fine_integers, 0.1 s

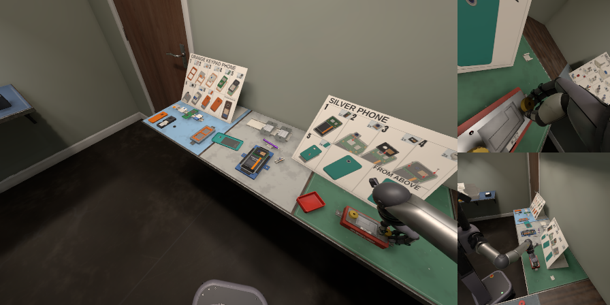R 368 -453 41, 0 0 -100, -28 -96 0, 12, tips 5 27 103, 18 54 105, 3 50 105, -11 48 102. Base. Camera 128 9 587, 67 11 -73, 15 -99 0
36838,-45311,4066,31074,-4372,-25,1225,477,2734,10266,1793,5392,10490,331,5046,10461,-1075,4756,10201,0,0,0

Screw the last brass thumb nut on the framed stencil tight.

37031,-45311,4252,30675,-6664,30,58,2391,5459,8984,1664,3775,9889,404,4138,10026,-1076,4749,10203,-3,-4,-1
